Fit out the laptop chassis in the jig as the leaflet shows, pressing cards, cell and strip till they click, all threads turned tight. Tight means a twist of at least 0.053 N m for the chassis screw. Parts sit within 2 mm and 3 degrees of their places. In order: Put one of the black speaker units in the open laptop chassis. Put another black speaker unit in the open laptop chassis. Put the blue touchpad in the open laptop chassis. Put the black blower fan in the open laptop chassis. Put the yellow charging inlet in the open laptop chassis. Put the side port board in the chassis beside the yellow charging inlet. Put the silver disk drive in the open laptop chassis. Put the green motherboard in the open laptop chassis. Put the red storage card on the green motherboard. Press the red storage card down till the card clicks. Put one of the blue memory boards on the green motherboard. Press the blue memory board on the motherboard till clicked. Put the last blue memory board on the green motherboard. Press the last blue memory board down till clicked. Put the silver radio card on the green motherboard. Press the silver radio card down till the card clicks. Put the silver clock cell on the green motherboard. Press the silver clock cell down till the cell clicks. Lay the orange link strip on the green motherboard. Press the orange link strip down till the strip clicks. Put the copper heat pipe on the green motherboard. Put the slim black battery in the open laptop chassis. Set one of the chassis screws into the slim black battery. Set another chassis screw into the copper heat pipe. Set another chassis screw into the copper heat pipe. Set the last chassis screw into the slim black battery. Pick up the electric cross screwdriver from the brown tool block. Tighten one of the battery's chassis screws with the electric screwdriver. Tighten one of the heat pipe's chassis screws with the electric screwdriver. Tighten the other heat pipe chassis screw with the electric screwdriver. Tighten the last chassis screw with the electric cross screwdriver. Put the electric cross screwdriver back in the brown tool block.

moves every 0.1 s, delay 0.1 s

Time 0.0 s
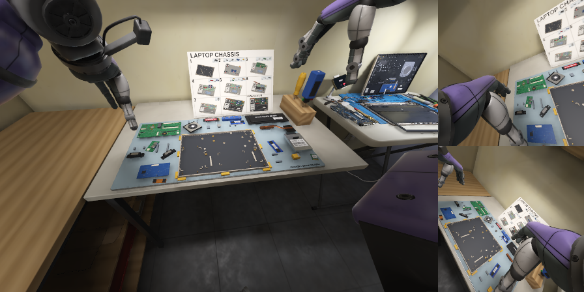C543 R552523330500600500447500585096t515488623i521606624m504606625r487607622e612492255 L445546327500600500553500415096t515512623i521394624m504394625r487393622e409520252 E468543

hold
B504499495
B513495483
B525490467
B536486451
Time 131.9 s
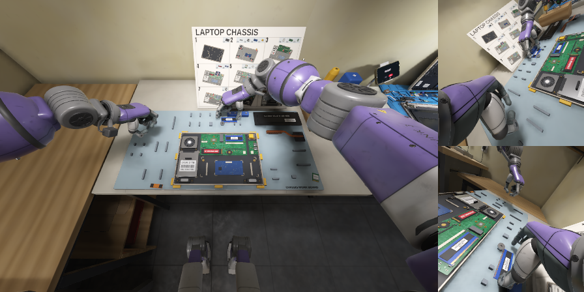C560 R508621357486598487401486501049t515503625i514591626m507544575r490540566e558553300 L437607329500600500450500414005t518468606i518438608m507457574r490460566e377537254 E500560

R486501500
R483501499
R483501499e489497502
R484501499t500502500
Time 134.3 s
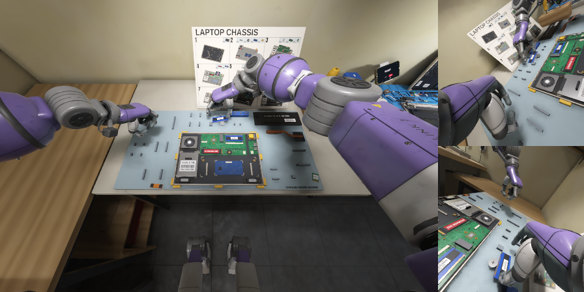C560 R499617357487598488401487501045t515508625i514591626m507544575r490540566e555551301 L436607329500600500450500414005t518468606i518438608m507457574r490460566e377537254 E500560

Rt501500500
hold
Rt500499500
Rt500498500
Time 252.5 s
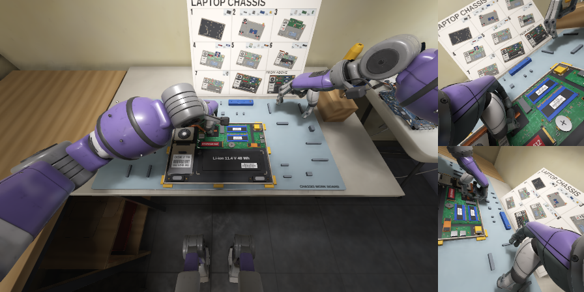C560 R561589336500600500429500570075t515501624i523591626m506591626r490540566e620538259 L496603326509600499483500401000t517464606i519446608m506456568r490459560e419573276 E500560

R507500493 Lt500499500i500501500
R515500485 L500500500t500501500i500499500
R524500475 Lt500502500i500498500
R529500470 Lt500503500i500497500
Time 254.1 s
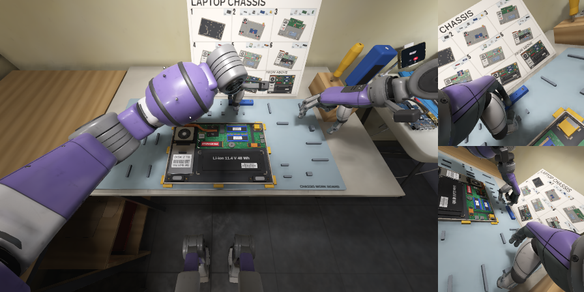C560 R576589321500600500429500570075t515501624i523591626m506591626r490540566e627531240 L520596347508600498483499401004t517467606i518439608m506457574r490460566e446566290 E500560

L525506522
L515510513
L507509507
L502505503
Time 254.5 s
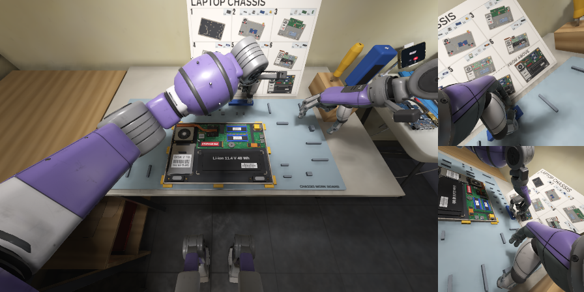C560 R576589321500600500429500570075t515501624i523591626m506591626r490540566e627531240 L531598356508600498483499401004t517467606i518439608m506457574r490460566e459563293 E500560

L500502500
hold
hold
hold
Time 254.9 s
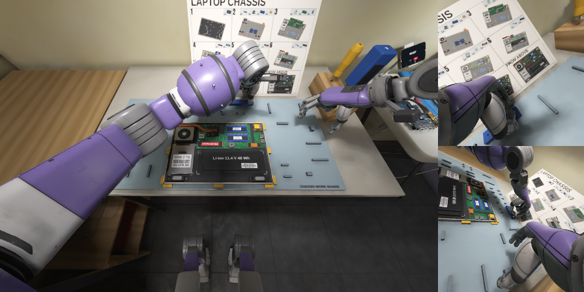C560 R576589321500600500429500570075t515501624i523591626m506591626r490540566e627531240 L531599357509600499483500401004t517467606i518439608m506457574r490460566e460563293 E500560

L500505500
L500510500
L500511500e499502499
L500509500e499501500
L500505500
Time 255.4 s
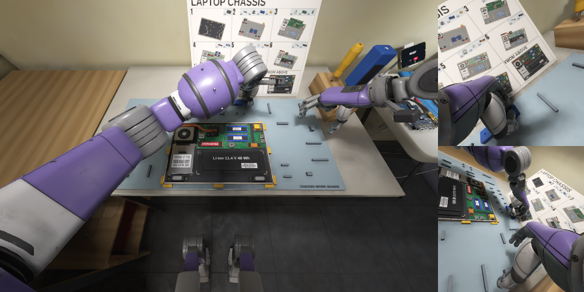C560 R576589321500600500429500570075t515501624i523591626m506591626r490540566e627531240 L531602357509600499483500401004t517467606i518439608m506457574r490460566e460564292 E500560

hold
hold
Lt500496500i500505500
L501502499
hold
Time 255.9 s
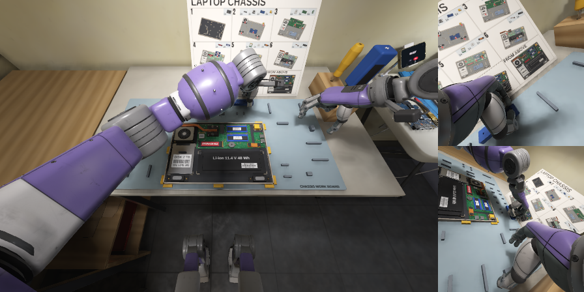C560 R576589321500600500429500570075t515501624i523591626m506591626r490540566e627531240 L531603357509600499483501401003t517466606i518440608m506457574r490460566e460564292 E500560

Lt500502500i500505500
Li501505500
hold
Li500501500
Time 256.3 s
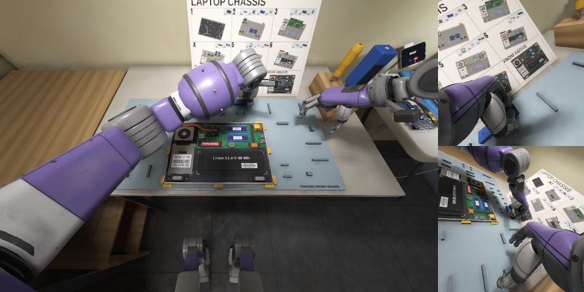C560 R576589321500600500429500570075t515501624i523591626m506591626r490540566e627531240 L532603357509600499483501401000t517465606i519445608m506457574r490460566e460564292 E500560

Lt501497499i500502499m500500499r500500499
Lt501495498i501503498m500500497r500500497
hold
Lm500500497r500500497
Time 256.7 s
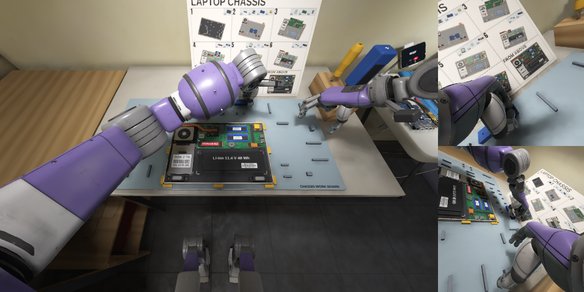C560 R576589321500600500429500570075t515501624i523591626m506591626r490540566e627531240 L532603357509600499483501401000t518465606i519446607m506457573r490460565e460564292 E500560

Li500504498m500500497r500500497
Lm500500497
Lm500500497r500500497
hold
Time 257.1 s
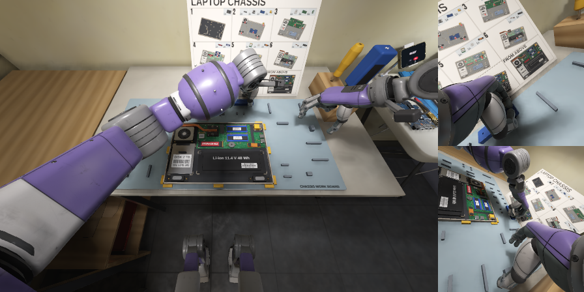C560 R576589321500600500429500570075t515501624i523591626m506591626r490540566e627531240 L532603357509600499483500401000t518465606i519446607m506457569r490460561e460564292 E500560

Lm500500497r500499497
hold
L500500500
L500498500m500499498r500499498
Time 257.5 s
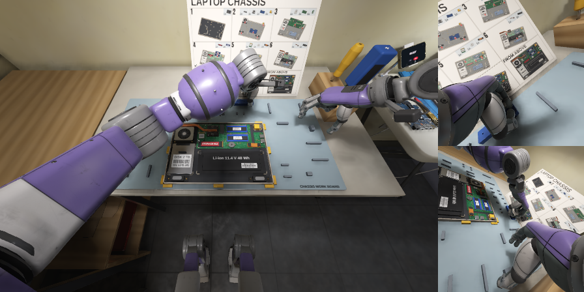C560 R576589321500600500429500570075t515501624i523591626m506591626r490540566e627531240 L532603357509600499483500401000t517465606i519446607m506457566r490459558e460564292 E500560

L500496500t500496499
L500494499t500498499i500502499m500499499r500499500
L500492498m500500502r500500502
L500490497m500500503r500500503
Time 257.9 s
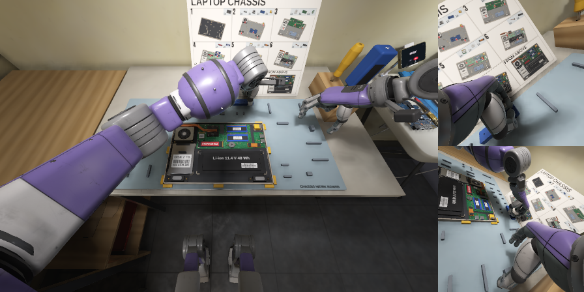C560 R576589321500600500429500570075t515501624i523591626m506591626r490540566e627531240 L532602357509600499483500401000t517465606i519446607m506456564r490458556e460563292 E500560

L500490492
L501491484
L501494476
L501496470m500500501r500501501
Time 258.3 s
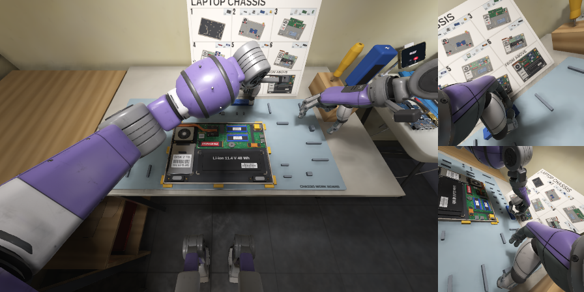C560 R576589321500600500429500570075t515501624i523591626m506591626r490540566e627531240 L532598353509600499483500401000t517465606i519446607m506456567r490458559e458564292 E500560

L502498465e492508495
L502498463t500497499i500503499e493508495
L502499462i501503499m500500499r500500499e495509494
L502499460t501496498i501504498r500499499e497511494
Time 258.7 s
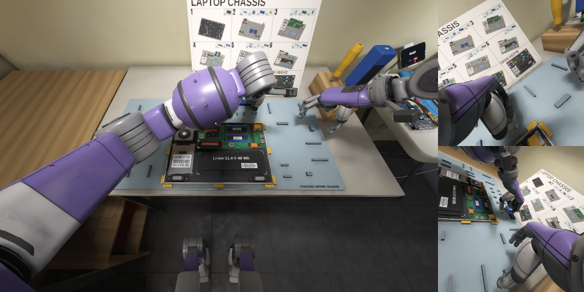C560 R576589321500600500429500570075t515501624i523591626m506591626r490540566e627531240 L533596340509600499483501401000t517465606i519446608m507456567r490459560e455567290 E500560

L502500460t501495498m500500498r500499498e498510494
L502500461m500500497r500499498
L502499461i501505497r500499498
L502499462m500499498r500499498
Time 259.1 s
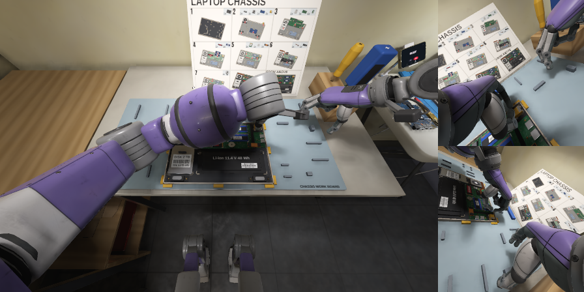C560 R576589321500600500429500570075t515501624i523591626m506591626r490540566e627531240 L534596323509600499483501401000t518464606i519446608m507456565r490458558e454572287 E500560

L502501463
L502502465
L502505470i500504498e505506494
L502507476t500497499i500503499m500500501r500501501
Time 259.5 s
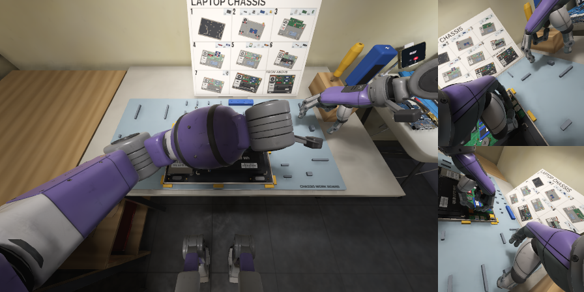C560 R576589321500600500429500570075t515501624i523591626m506591626r490540566e627531240 L534596307509600499483501401000t518464606i520446608m507455563r490457556e455576284 E500560

L501510485m500501503r500501502
L500511493r500501503
L500509499m500501503r500501503
hold
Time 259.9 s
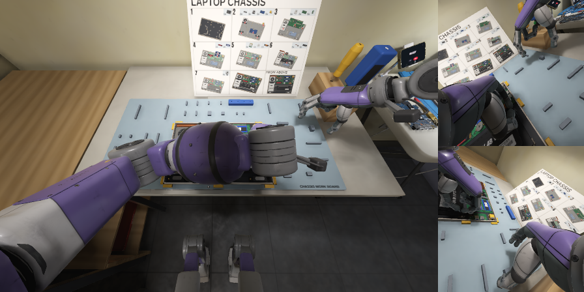C560 R576589321500600500429500570075t515501624i523591626m506591626r490540566e627531240 L535600300509600499483500401000t517464607i519446608m507456566r490458558e456579282 E500560

L500502500
hold
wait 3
L500499501
hold
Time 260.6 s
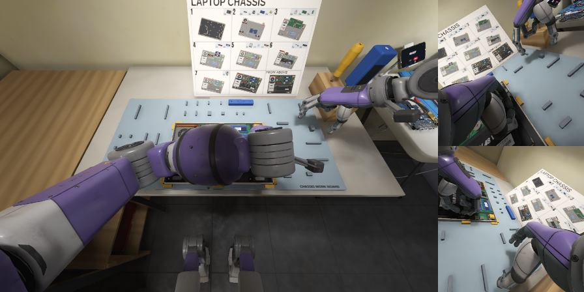C560 R576589321500600500429500570075t515501624i523591626m506591626r490540566e627531240 L535601300509600499483500401000t517464607i519446608m507456567r490459560e455579281 E500560

hold
L501500500
hold
hold
hold
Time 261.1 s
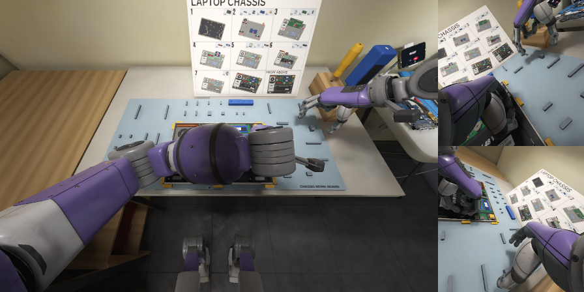C560 R576589321500600500429500570075t515501624i523591626m506591626r490540566e627531240 L535601301509600499483500401000t517464607i519446608m507456567r490459560e456579281 E500560

hold
L499501500
L499502500
L500503500
L500503500
L500503500
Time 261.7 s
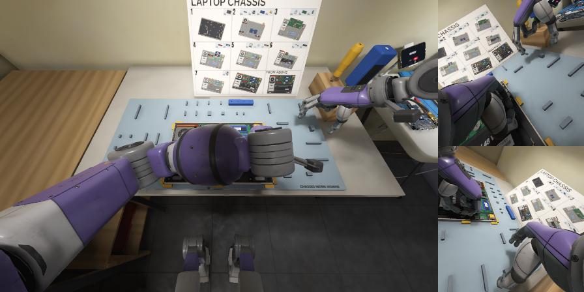C560 R576589321500600500429500570075t515501624i523591626m506591626r490540566e627531240 L535602301509600499483500401000t517464607i519446608m507456567r490459560e455579281 E500560

hold
L500501500
hold
hold
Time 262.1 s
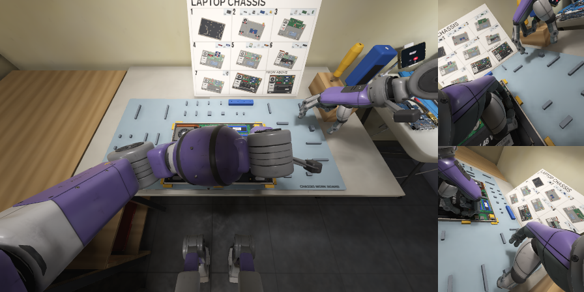C560 R576589321500600500429500570075t515501624i523591626m506591626r490540566e627531240 L535602301509600499483500401000t517465607i519447608m507456567r490459560e455580281 E500560

Ri500501500
Rt500497500i500505500m500503500r500499505
Rt500492500i499509500m499508500r499501524
Rt500488499i498508500m498512500r498527550
Rt500490498i498509498m498512499r498554551
Rt500494499r498564530
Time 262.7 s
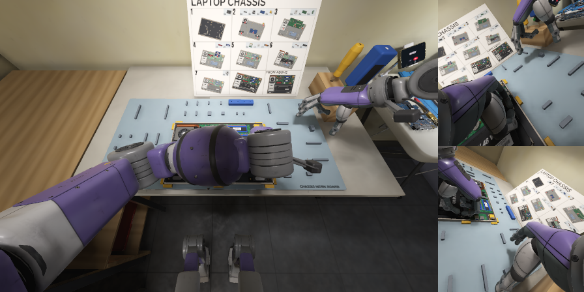C560 R576589321500600500429500570094t515492624i522601626m505601626r489549605e627531240 L535602301509600499483500401000t517465607i519447608m507456567r490459560e455580281 E500560

Rr500538508
Ri500502500m500501500r500519498
Rr500508498
Rt500503501i500499501m500498501r500504499 Lt501498499m500500501
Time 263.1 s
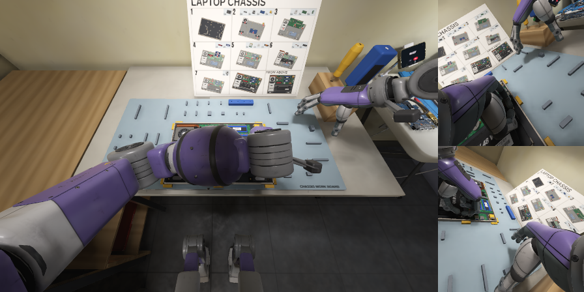C560 R576589321500600500429500570096t515488623i521606624m504606625r488602623e627531240 L535602301509600499483500401000t517465607i519447608m507456567r490459560e455580281 E500560

R500495500500502500500t500511501i500488501m500493500r500494499 Lt500499500i500501499
R501486500500504500500t500516501i500488501m500488500r500488500 Lt500501500i500499500m500500499
R501476500500506500500i500489501m500489500r500488500 Lm500500499
R500468501500509500500t500504500i500496500m500489500r500495500 Lt500502500i500498500
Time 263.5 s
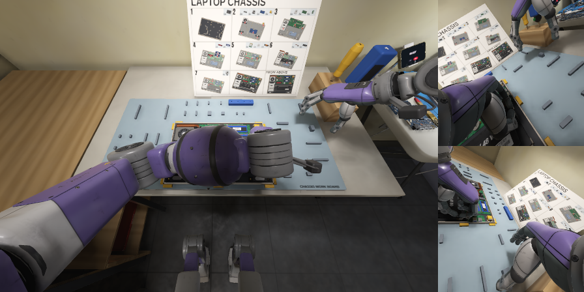C560 R577586321500600500432500573080t515500624i521595625m504597625r488596621e627531240 L535602301509600499483500401000t517465607i519446608m507456567r490459560e455580281 E500560

R501460502500512500500t500503500i500495500m500495500r500495500 Lt500505500i499493500m500500502r500500502
R502453502500514500500m500495500r500496500 Lt500503500m500500505r500501504
R504451503500516500500t500502500i500501500m500499500 L496495501t501500500m500500506r500501504
R505452504500517500500t500508500i500498500m500497500 L489488504500501500500t500498500r500501504
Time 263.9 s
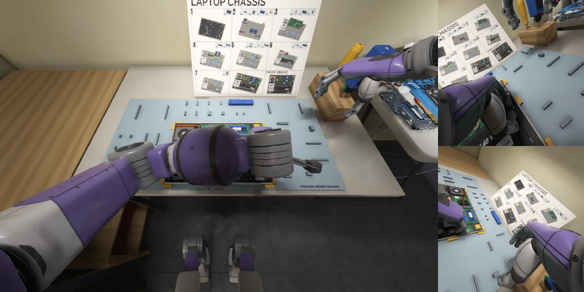C560 R577568322500600500446500584070t515505624i521589625m504589625r488590622e628528238 L535602301509600499483500401005t517469607i518440608m507456570r490459563e455580281 E500560

R506453507500519500500t500501500i500499500m500499500 L477485509500504501500m500500503
R507456508499521500500 L464486514500508501500e460489507
R510461511499524500500e496494519 L457489517500513501500e446486504
R514469514500528499500t500498500 L455492518500517501500e440483498
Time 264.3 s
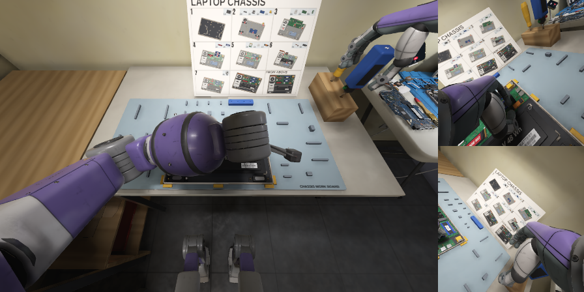C560 R580549325500600500472500596066t515507624i521589626m504588625r488589622e627526242 L523596305508600498475500403004t517467607i518439608m507457574r490460566e446577283 E500560

R522479521500524499500 L454493518500521501500
R530492529500513500500 L457494517500522501500
R536499534 L458495517501524501500
R538502536 L458495517501525502500
